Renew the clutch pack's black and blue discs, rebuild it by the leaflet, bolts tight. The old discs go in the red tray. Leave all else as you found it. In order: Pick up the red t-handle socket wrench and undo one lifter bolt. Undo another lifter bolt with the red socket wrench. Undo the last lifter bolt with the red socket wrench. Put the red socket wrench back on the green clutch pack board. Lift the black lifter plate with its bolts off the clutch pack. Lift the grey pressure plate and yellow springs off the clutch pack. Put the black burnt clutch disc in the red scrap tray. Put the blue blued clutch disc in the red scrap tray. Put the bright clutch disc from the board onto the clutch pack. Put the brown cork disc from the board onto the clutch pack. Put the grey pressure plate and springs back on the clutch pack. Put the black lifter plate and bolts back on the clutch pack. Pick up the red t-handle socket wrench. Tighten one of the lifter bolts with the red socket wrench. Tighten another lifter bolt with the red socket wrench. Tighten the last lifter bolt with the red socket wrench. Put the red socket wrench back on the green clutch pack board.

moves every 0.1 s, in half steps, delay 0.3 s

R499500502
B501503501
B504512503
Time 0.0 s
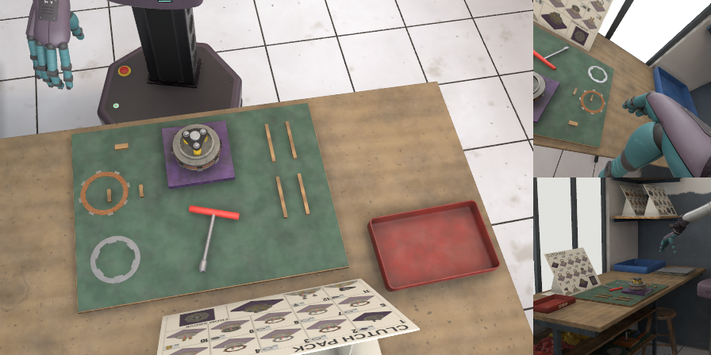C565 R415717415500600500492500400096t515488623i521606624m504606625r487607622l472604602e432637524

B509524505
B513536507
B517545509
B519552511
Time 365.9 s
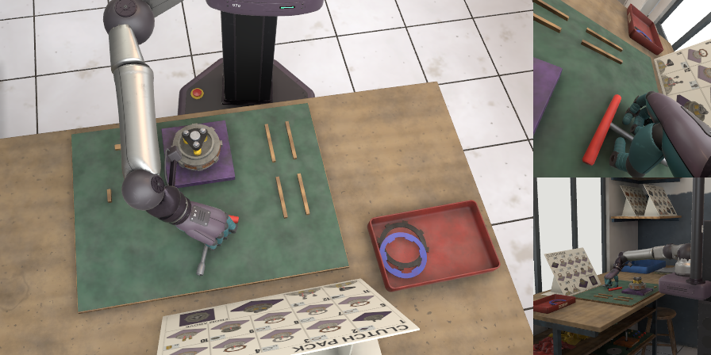C565 R482780349500600500599500483011t517528606i518566607m506543574r490540566l479539559e440714437

hold
Ri501495500
Ri501495500
Rt501501500i501495500
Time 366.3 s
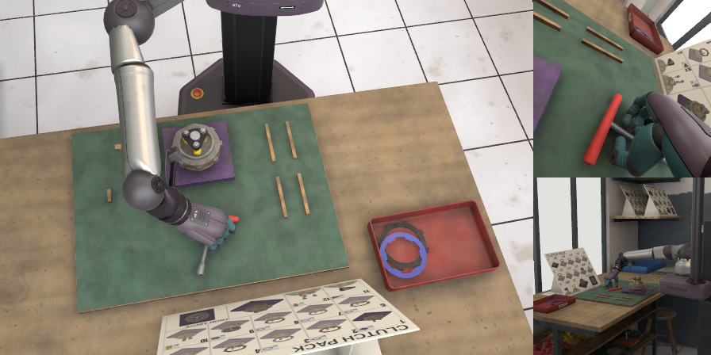C565 R482780349500600500599500483007t517531606i518563608m506543574r490540566l479539559e440714436

Rt500503500i500495500
Rt500504500i500495500
Rt500499500i500495500
Rt500501499i500499499
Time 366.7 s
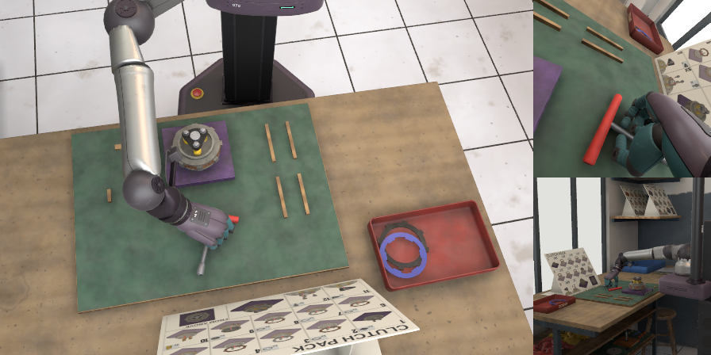C565 R482780349500600500599500483002t517533606i519558608m506543574r490540566l479539559e440714436

Rt501503497i501497497m500500498r500501498l500500498
Rt501506497i501496497m500500497r500500497
Rm500500497r500500497l501500497
Rt501505498i501495497m500500497r500500497
Rm500500497r500500497l501500498
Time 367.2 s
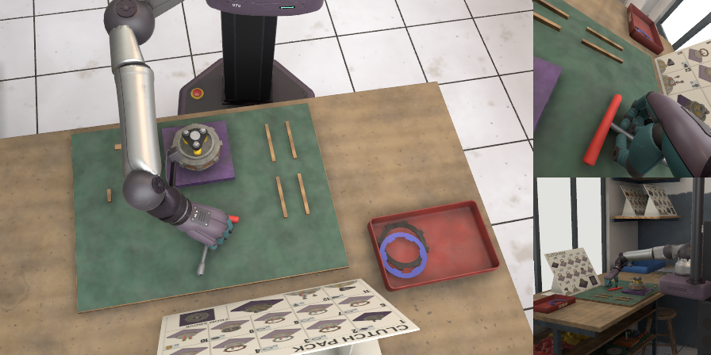C565 R482780349500600500599500483000t517535606i519555608m506543573r490540565l479539558e440714436

Rm500500497r500500497l500500498
Ri501495498m500500497r500500497l500500498
hold
Rt500505498m500500497r500501497l500501498
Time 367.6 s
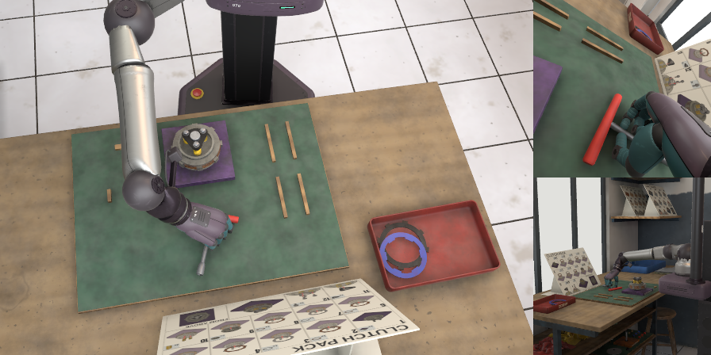C565 R482781349500600500599500483000t518535606i519554607m506543569r490540561l479540555e440714436

hold
Rm500500497l500501498
R500494503
R500488503m500501498r499501499l500501499
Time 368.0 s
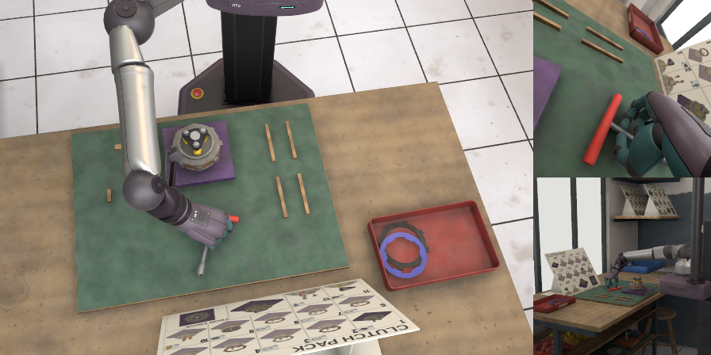C565 R482780349500600500599500483000t518535606i519554608m506543566r490540558l479540553e440714436

R500476503
R502460501
R502444501t501505498m500501499r500502499
R502432501e498470499
